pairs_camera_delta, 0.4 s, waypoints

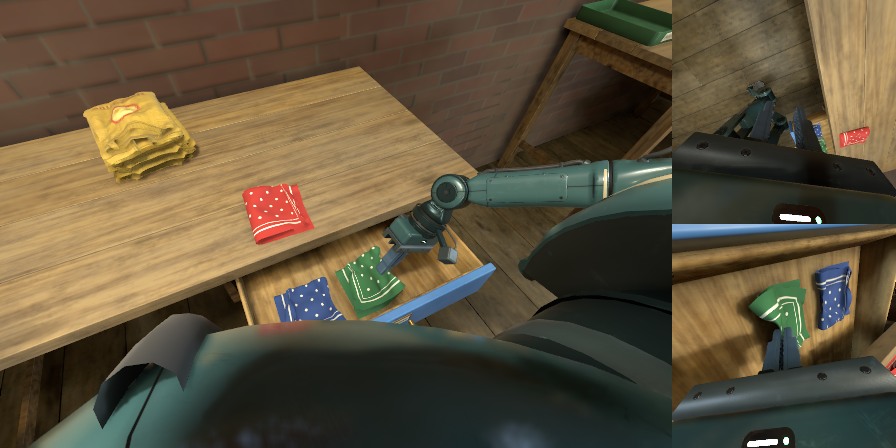R 101 91 633, -50 71 49, -74 -6 -67, 2. L -421 126 170, 2 55 84, 14 -83 54, 29. Base. Head -25 52. Camera 1306, 0 -62 -79

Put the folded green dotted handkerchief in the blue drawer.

R: position x=+5 y=+9 z=+14 rotation rx=-0.1 ry=-0.3 rz=+0.3 grip=-2 | L: position x=+0 y=+0 z=+0
